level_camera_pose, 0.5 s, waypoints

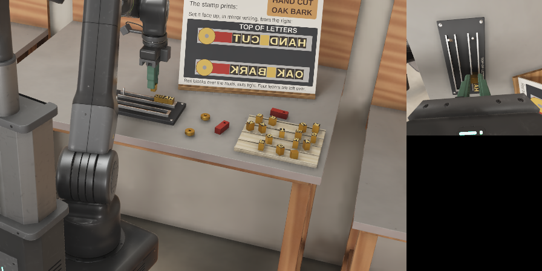R -81 874 1725, 0 100 0, 26 0 97, 17. Camera 1800, 4 52 86, 100 -7 0
R480718681500600500526500597017

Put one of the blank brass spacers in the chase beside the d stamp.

R478722682500600500527500596011
